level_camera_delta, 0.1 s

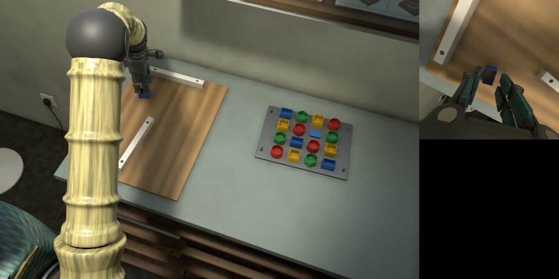R -225 1019 945, 0 100 1, -6 1 -100, 38. Base. Camera 1091, 1 82 57, 100 -1 0

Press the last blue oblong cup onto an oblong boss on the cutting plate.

R500509500500501500500 B500500500
